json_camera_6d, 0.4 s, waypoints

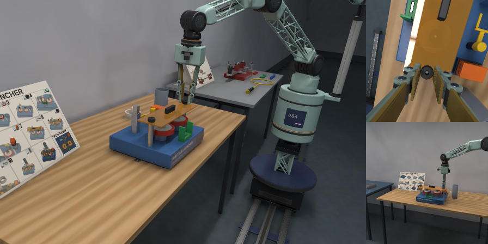R 12 -111 1347, -9 93 36, -94 -20 28, 29. Base. Camera 570, 9 -93 -36
{"arm": {"position": [0.012, -0.111, 1.347], "rotation": [-0.337, 0.310, -0.889, -0.937, -0.203, 0.285], "gripper": 0.029}, "base": [0.000, 0.000, 0.000]}

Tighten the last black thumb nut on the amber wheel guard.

{"arm": {"position": [0.013, -0.112, 1.346], "rotation": [-0.354, 0.306, -0.884, -0.931, -0.208, 0.300], "gripper": 0.045}, "base": [0.000, 0.000, 0.000]}
